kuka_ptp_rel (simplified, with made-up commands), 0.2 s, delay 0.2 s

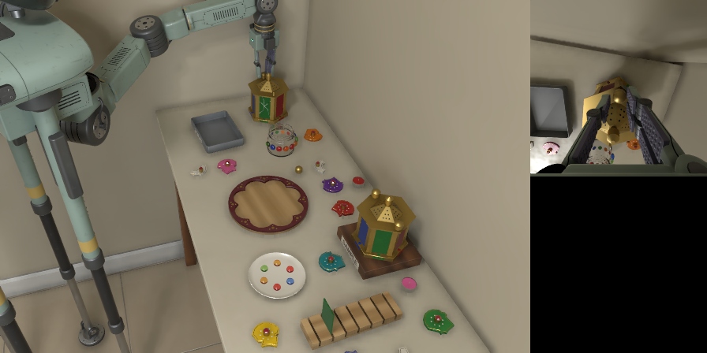R joints -30 101 84 60 84 100 -103, 874 -5 916, 2 1 -100, 95 -31 1, 27. Torso joints 605. Base. Camera -212 -1068 1775, 54 52 -66, 70 -71 2

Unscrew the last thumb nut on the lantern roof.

PTP_REL {A1 -0.16, A2 -0.17, A3 -0.42, A4 0.35, A5 0.41, A6 0.03, A7 23.62}
SET_base({forward 0.2, left 0.1, turn_left 0.06})
